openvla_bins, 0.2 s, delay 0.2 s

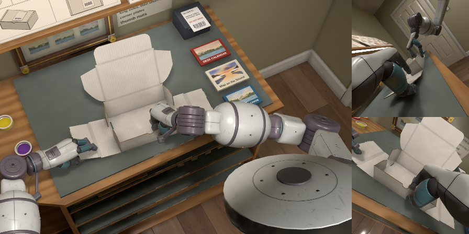R -55 53 1589, -10 55 83, -50 -75 43, 0, tips 22 49 152, 30 67 154, 6 65 154. L -299 123 1540, 46 7 89, -70 64 31, 24, tips 21 -27 153, 22 -88 155, 9 -55 93. Base. Camera 2261, 3 -52 -85

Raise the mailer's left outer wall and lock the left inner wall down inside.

128 128 128 128 128 128 0 128 128 128 128 128 128 128 128 128 131 108 125 124 127 141 49 128 128 128 128 128 128 128 128 128 128 128 128
